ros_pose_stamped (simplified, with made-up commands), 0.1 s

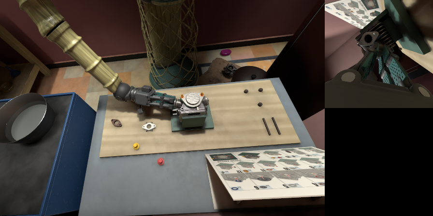R 758 -305 103, 62 78 0, -62 50 -61, 12. Camera 1079 -403 670, -48 9 -87, 36 93 -10
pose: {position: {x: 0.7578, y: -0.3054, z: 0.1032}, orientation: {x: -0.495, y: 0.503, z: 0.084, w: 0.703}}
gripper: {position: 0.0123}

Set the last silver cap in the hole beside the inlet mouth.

pose: {position: {x: 0.7570, y: -0.3061, z: 0.1028}, orientation: {x: -0.498, y: 0.504, z: 0.082, w: 0.701}}
gripper: {position: 0.0245}
